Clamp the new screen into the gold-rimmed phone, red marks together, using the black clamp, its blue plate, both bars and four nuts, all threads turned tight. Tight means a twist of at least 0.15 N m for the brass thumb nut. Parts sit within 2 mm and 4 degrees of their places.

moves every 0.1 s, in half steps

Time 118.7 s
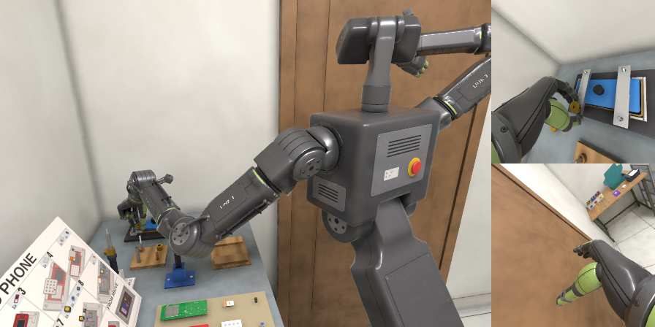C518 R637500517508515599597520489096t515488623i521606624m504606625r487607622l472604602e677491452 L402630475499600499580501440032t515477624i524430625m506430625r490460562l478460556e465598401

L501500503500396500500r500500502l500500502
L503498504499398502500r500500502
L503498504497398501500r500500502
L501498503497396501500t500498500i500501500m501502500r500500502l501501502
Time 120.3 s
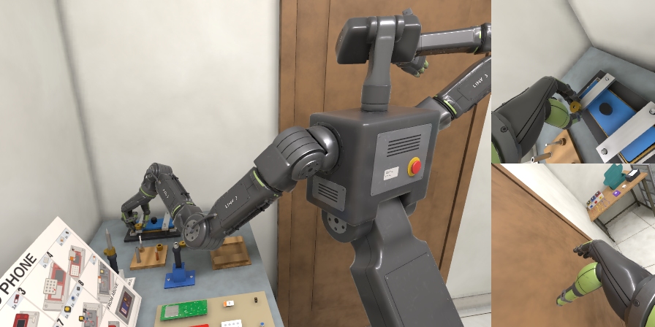C518 R636500517508515599597519489096t515488623i521606624m504606625r487607622l472604602e677491452 L401630475499600498598500483018t515470624i524437626m507436625r491460563l479461556e470602415

L503498499503604499500r500500497
L503498499501602498500i499508497m499507497l500500498
L502498501501600498500r500500497l500500498
L500498500501598498500
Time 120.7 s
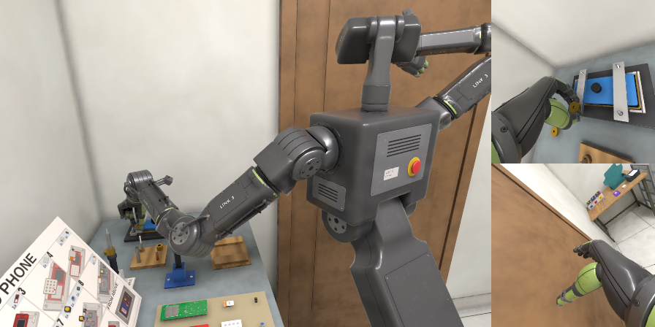C518 R636499517508515599597519489096t515488623i521606624m504606625r487607622l472604602e677491452 L402630475498600498559500420018t515470624i524438625m506436625r491460559l479461554e465597401

L500498500501598498500i499507498r499499497l500499498
L500496500501598498500
L500496500503588499500
L500496500503570499500t501486496m500506498r500499499l500499499
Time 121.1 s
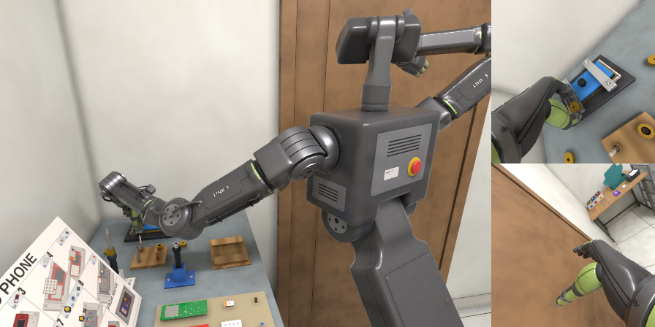C518 R637500517508515599597519489096t515488623i521606624m504606625r487607622l472604602e678491452 L401631475499600500497500400018t515470624i524438625m506437625r490459557l479460552e459588407

L499496502500546500500
hold
L502496501r500498499l500499499
hold
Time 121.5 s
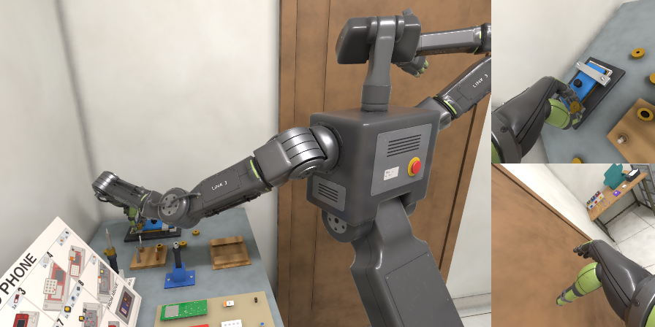C518 R637500517508515599597519489096t515488623i521606624m504606625r487607622l472604602e678491452 L401631475499600500483499402018t516471624i524437625m506437625r490458556l478458551e457584413

L502496501500500500500
hold
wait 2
L502496501502480501500t500489498i499505499m500503499
L502496501502458501500t500496499i500502499m500501499
